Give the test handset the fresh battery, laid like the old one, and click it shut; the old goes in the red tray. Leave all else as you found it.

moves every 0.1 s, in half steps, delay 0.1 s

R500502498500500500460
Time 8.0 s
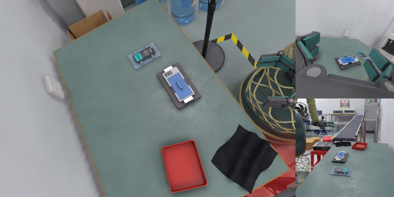C567 R561631306400507507507501600112e577529358

R496502496504498500460e502496508
R490504496508496498460e514488510
R478508492516492496473e524480516
R464514488524486492500e516482526
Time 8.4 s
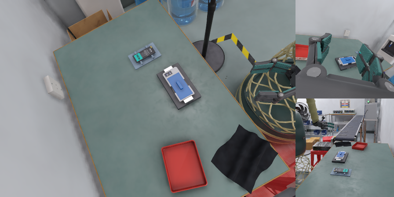C567 R559632305400508505505497600070e578528358

R448518486534480490500
R434524486542476488500
R428528486548472486500e442508574
R430528486548470484500e440510584
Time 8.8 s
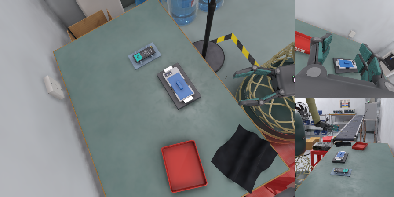C567 R547636303401515493489471595069e578526364

R430530490548468484500
R432530494548466486500
R434530496548464486500
R436530500546464484500
